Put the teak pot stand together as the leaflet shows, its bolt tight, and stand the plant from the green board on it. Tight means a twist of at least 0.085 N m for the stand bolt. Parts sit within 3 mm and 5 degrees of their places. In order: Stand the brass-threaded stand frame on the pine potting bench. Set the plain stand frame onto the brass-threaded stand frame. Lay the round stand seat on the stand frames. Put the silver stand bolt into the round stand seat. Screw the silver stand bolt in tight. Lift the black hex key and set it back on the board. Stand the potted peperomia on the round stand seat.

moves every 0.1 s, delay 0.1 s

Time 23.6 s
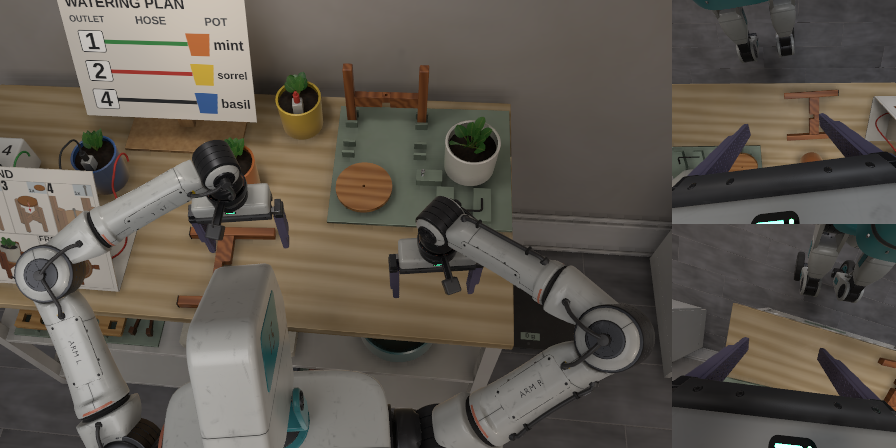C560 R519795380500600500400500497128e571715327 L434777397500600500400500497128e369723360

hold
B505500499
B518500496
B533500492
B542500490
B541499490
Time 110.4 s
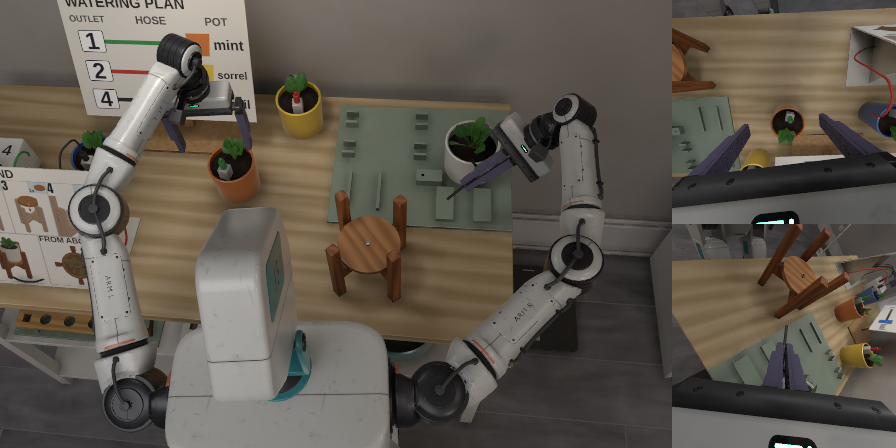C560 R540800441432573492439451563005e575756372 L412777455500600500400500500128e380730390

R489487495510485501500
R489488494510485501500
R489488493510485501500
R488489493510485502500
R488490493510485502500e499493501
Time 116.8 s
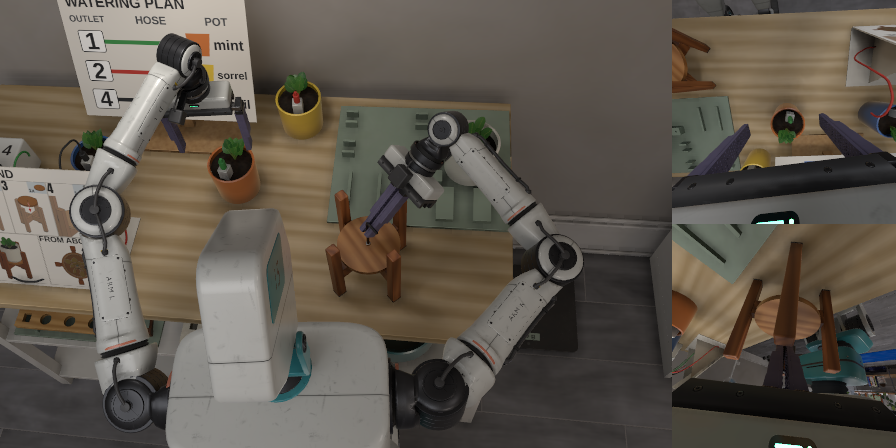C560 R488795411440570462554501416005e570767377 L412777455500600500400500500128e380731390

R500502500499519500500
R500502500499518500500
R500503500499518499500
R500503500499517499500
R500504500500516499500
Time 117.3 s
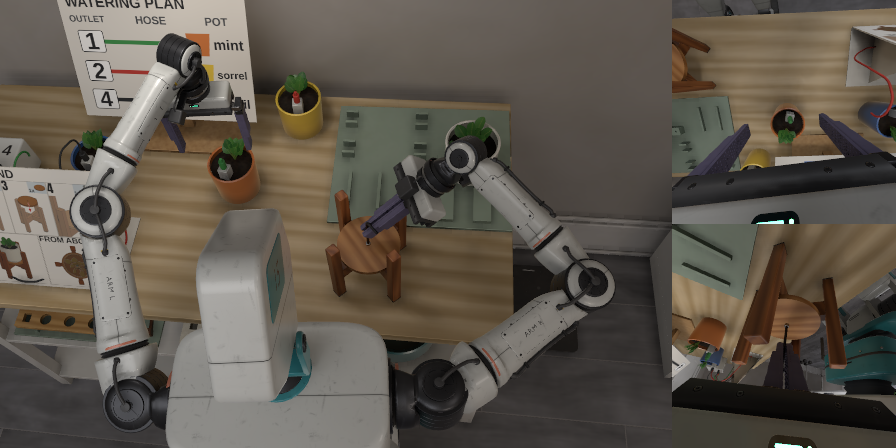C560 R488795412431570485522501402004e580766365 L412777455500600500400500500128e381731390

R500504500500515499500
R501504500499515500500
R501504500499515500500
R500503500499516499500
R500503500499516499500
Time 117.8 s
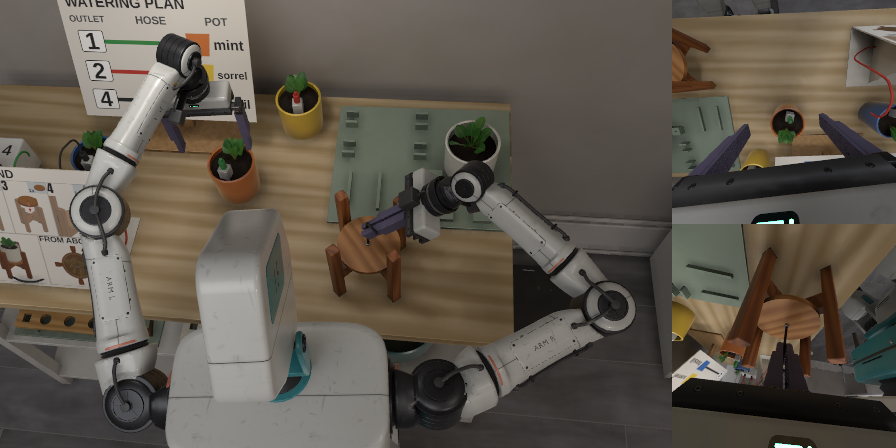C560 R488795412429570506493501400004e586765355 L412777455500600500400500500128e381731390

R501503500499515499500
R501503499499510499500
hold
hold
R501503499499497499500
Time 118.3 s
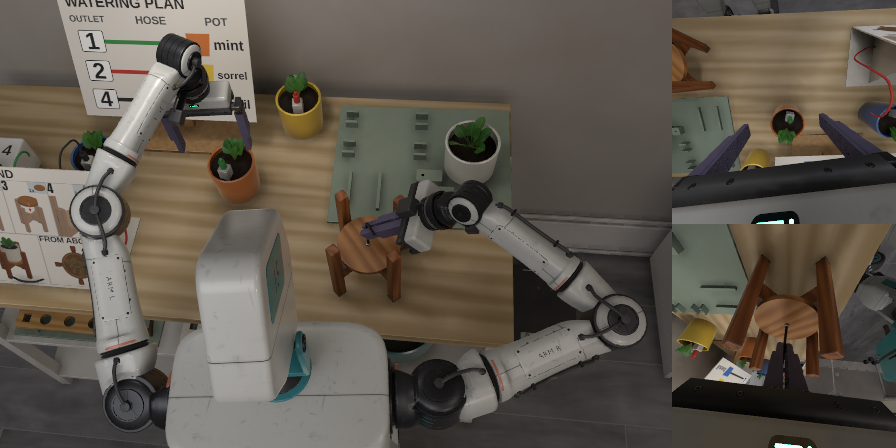C560 R488795412431570520474501404004e588764350 L412777455500600500400500500128e381731390

R501503499499494499500
R501503499499493499500
R500503499499494499500
R500501499499496499500
R501498499
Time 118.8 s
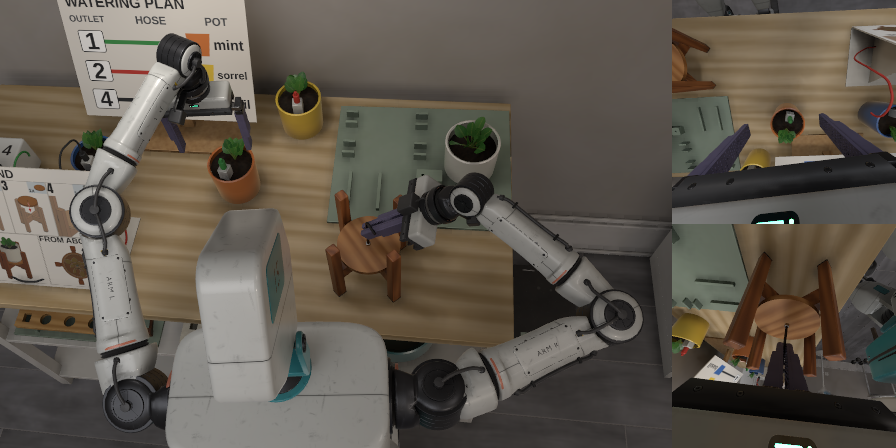C560 R488795412430570513482501402004e587765352 L412777455500600500400500500128e381731390

R501493499499501499500
R500486499497503500500e498492502
R500481499493506501500
R500478500489510502500
R502476502488512503500
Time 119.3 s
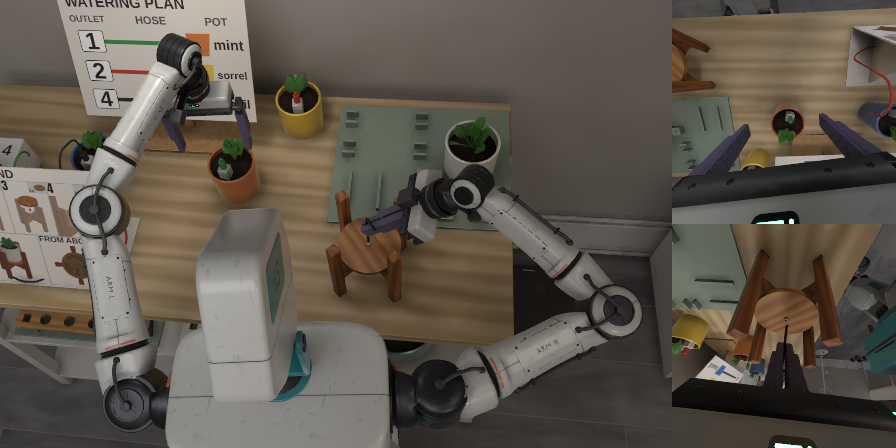C560 R488789412431571511479495402004e587762354 L412777455500600500400500500128e380730390

R504475502487513503500
R508477505487513502500
R512481507487513502500
R516485509487513503500
R519488511487513503500
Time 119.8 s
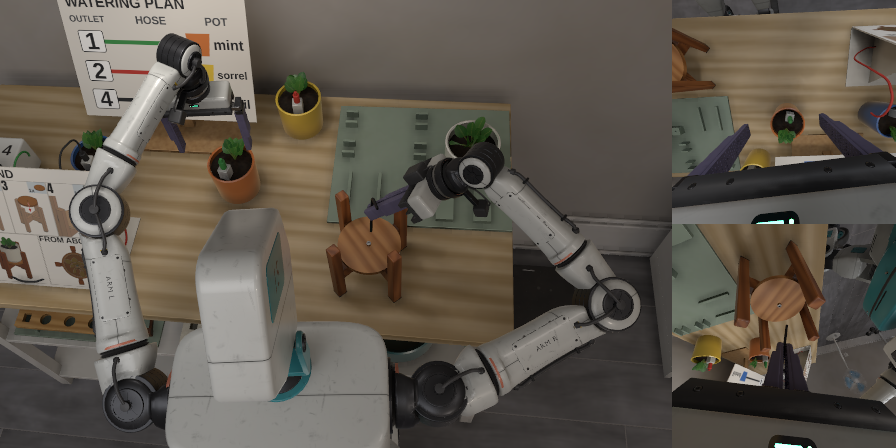C560 R492777414431571511457471415004e585759356 L412777455500600500400500500128e380730390

R521492512487513502500
R522496512487513502500
R522498512487513502500
R522499512487513502500
R522500513487513502500e500496499
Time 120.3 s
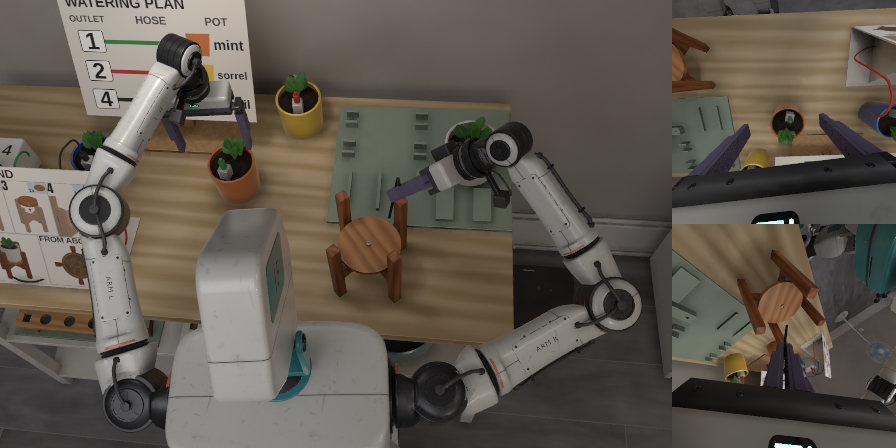C560 R503773421430571510440450438004e585758356 L412777455500600500400500500128e380730390

R522500513487513502500
R522501512487513502500
R522503512487513502500
R522504513487513502500
R522504513487513502500
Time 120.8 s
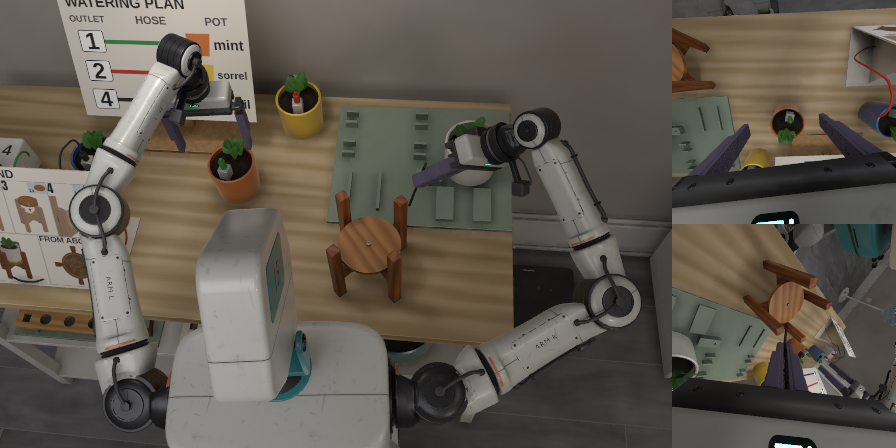C560 R515773428430571510430435469004e585756356 L412777455500600500400500500128e380730390

R522504512487513502500
R522505512487513502500
R521506512487513501500
R521507512487513501500
R521508512487513502500
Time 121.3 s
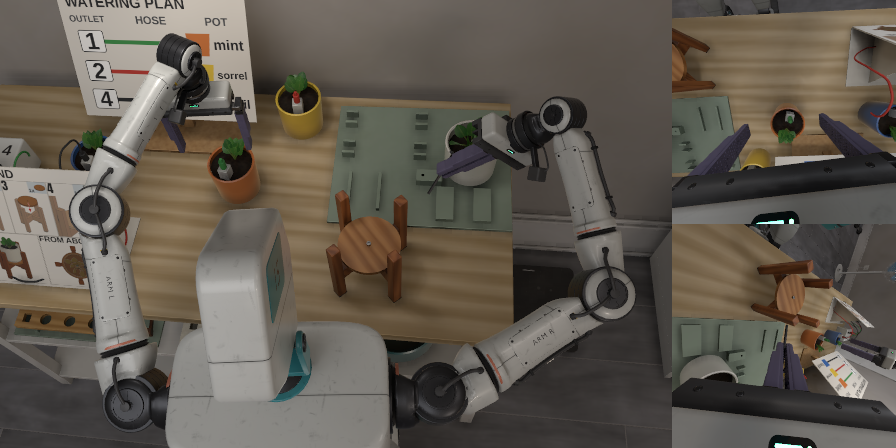C560 R527776435430571509429429504004e583756360 L412777455500600500400500500128e380730390

R521510512487513502500
R520513511487513501500
R518515510487513501500
R515517509487513502500e497499504
R513520508487513502500
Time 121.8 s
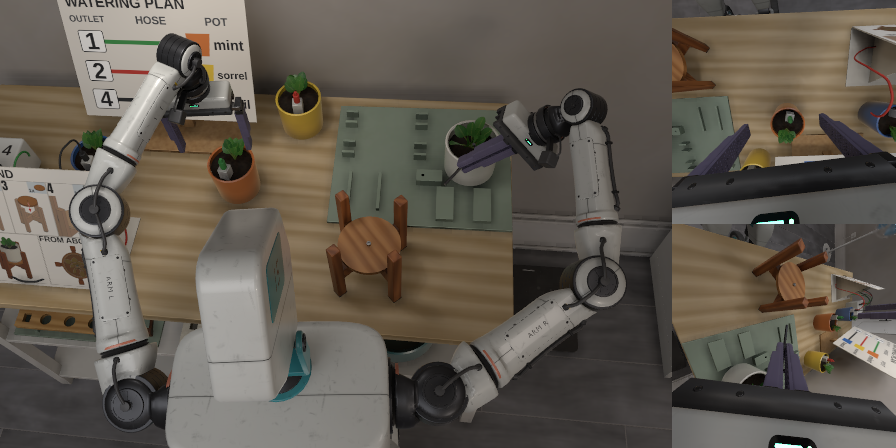C560 R538782441430571508437433539004e581756364 L412777455500600500400500500128e380730390

R510522505488513501500
R506525503487513501500
R503524501487513502500
R500525501487513502500
R500526500487513502500
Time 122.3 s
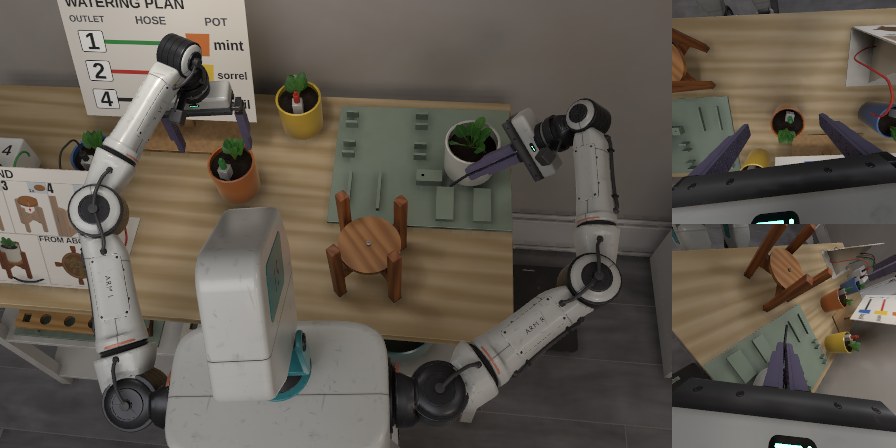C560 R542794444430571508452445568004e580759365 L412777455500600500400500500128e380730390

R500525500487513502500
R500525499487513502500
R500525500487513501500
R500524500488512501500
R500521500490510501500
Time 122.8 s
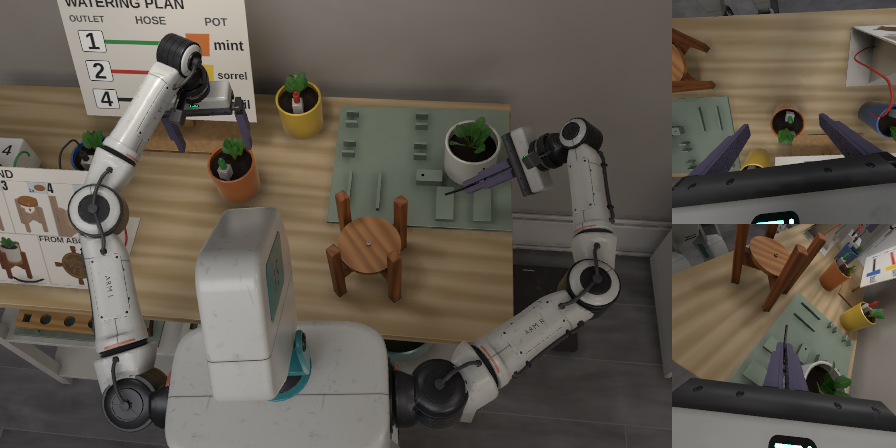C560 R542808444430571507473464589004e581764364 L412777455500600500400500500128e380730390

R500512500494506501500
hold
hold
R500508500496505500500
R501517500491509501500e500502500
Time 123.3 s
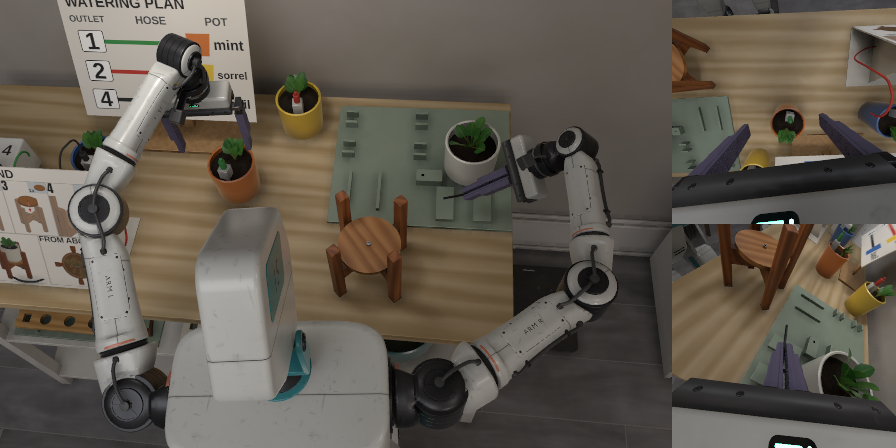C560 R542814444430571507483473595004e581765364 L412777455500600500400500500128e380730390

R501523500489511502500e499503501
R500523500488512502500
R500523500488512501500
R500522500489511501500
R500517500493507501500
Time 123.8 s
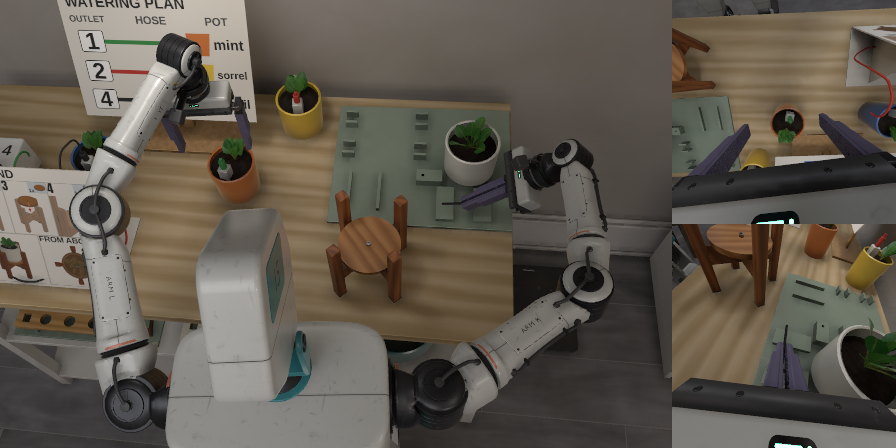C560 R542826444430571507503493600004e580768365 L412777455500600500400500500128e380730390

R500512500
R500506500500501500500
R500502500500501500516
R500501500
hold
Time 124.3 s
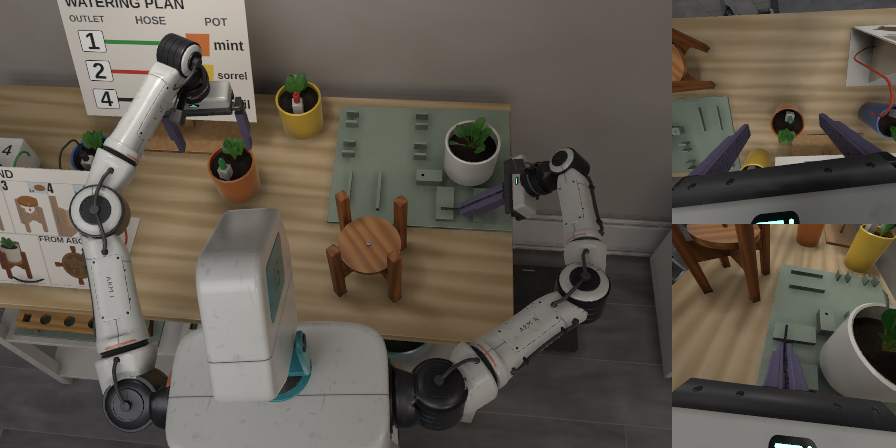C560 R542831444430571507510500599004e580770365 L412777455500600500400500500128e380730390

hold
hold
hold
hold
R500485500499502499500
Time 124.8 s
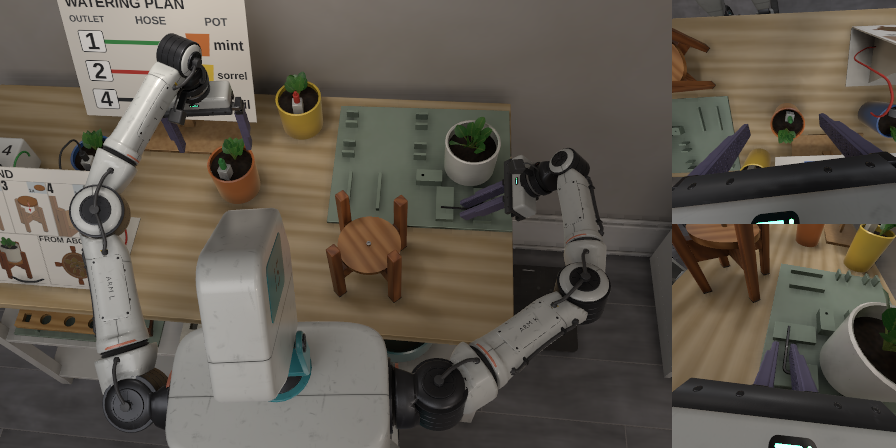C560 R542832444430571507510500599020e580770366 L412777455500600500400500500128e380731390

R501468501497505497500
R502457501496509495500
R502453501495513494500
R502451501495514494500e506476487
R502450502495514494540e503477490
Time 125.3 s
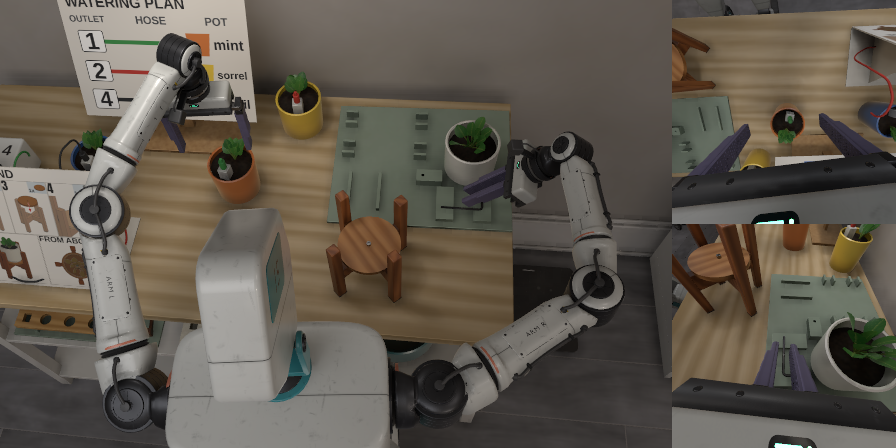C560 R543815444436576512523504597020e583763361 L412777455500600500400500500128e380731390

R502450502495515495540e501479493
R502450502496515495540
R502451504496515495540
R502452508496515495540
R503461518497514495540
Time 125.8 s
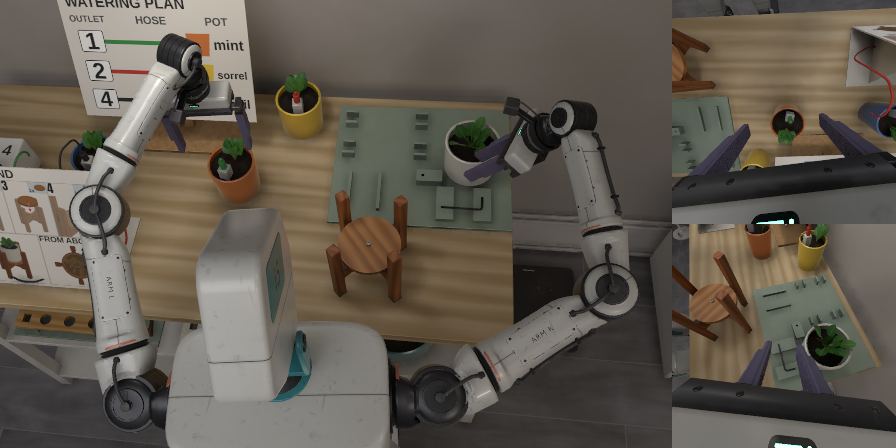C560 R544787445449583523550507586056e583751358 L412777455500600500400500500128e380730390

R503471529498513496540
R503484540498514496540
R504496548498515496540e467484533
R504510547499516496540
R505521542500516496500
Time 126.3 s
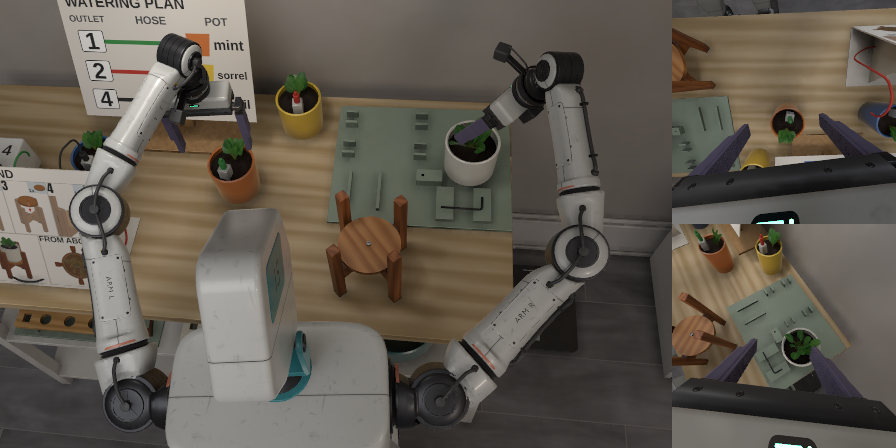C560 R545774463463588530572507569100e570740372 L412777455500600500400500500128e380730390

R505535531501515496500
R504543519501515496500
R503542509501513497500
R502534503501509498500e511509492
R501521500501506499500
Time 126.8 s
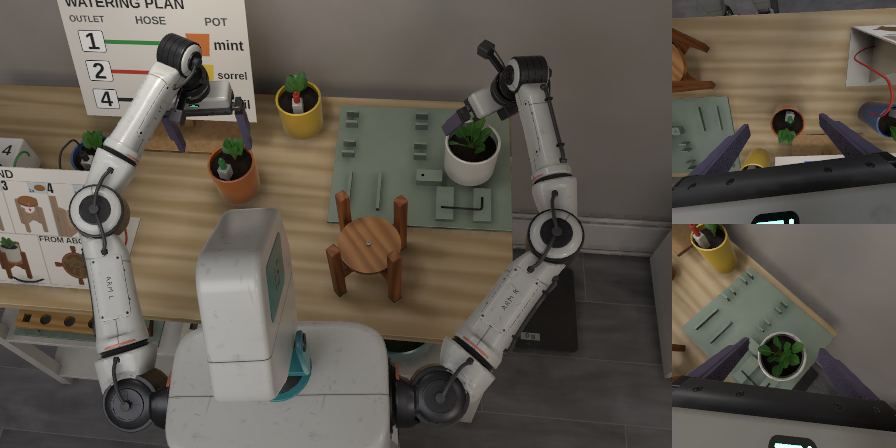C560 R547791477479590538589501546128e566745378 L412777455500600500400500500128e380730390

R501509500
R500503500
R500502500
hold
hold
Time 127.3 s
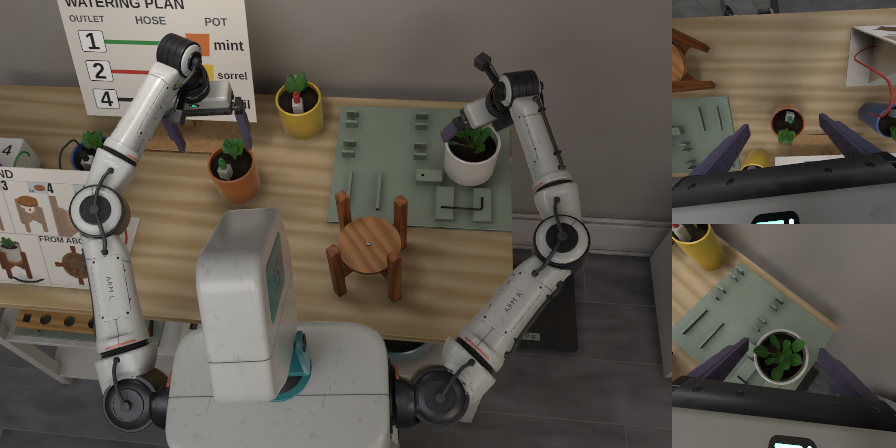C560 R547797477482590540591500541128e568746376 L412777455500600500400500500128e380730390

hold
R501513499500501500500
R501525499
R500531499
R500531500
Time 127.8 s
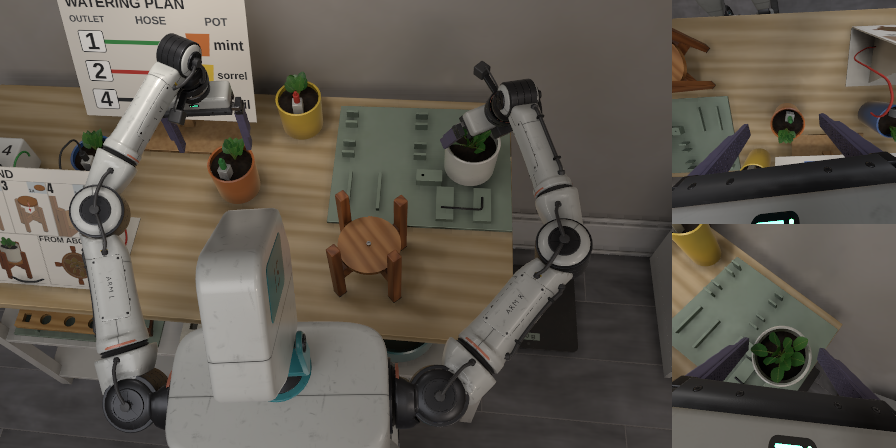C560 R547804477482590540591500541128e569749376 L412777455500600500400500500128e380730390

R500529500
R500526500
R500517500
R500507500e499498502
R500501500e499496501
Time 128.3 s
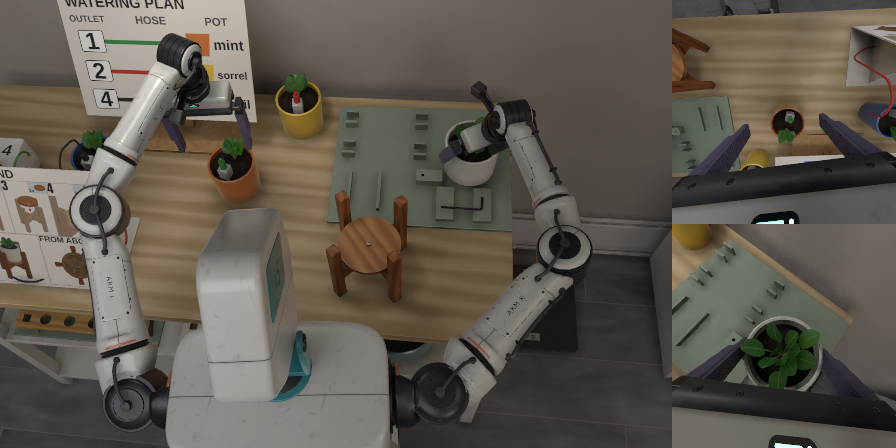C560 R547817477482590540591500541128e571755376 L412777455500600500400500500128e380730390

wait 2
R500500500500500500460
R500500500500500500460
R500500500500500500460
hold
R501500500500501500460
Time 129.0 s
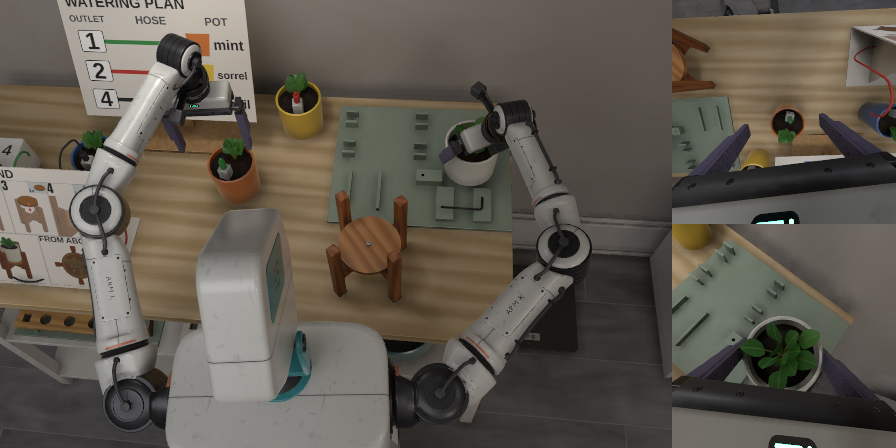C560 R547817477482590540591500541121e571754376 L412777455500600500400500500128e380731390

R500500500499501500490
R500498500499500500490
R500488500500500500490
R500478500
R499477501
